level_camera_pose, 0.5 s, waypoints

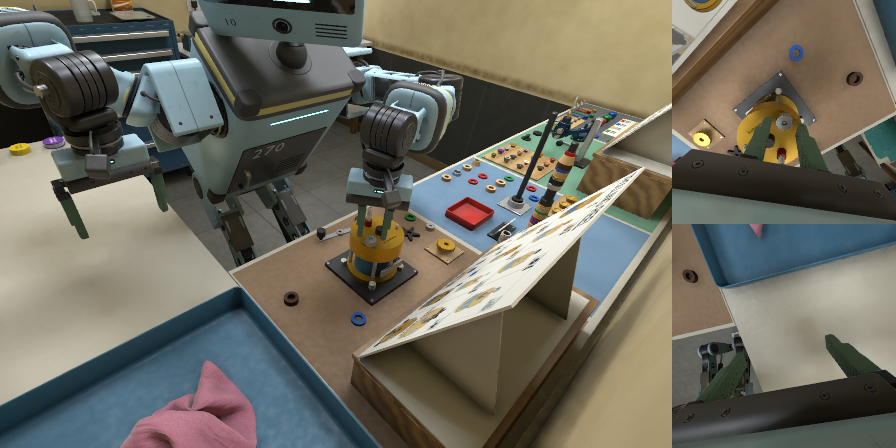R -320 367 474, 0 100 0, -75 0 -66, 110. L 98 434 552, 0 100 1, -99 0 15, 35. Base. Camera 577, 4 61 79, 100 -6 0
R420592369500600500425500434110 L524609388500600501401500515035 B500500500

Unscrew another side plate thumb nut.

L524613387500600500402500518035
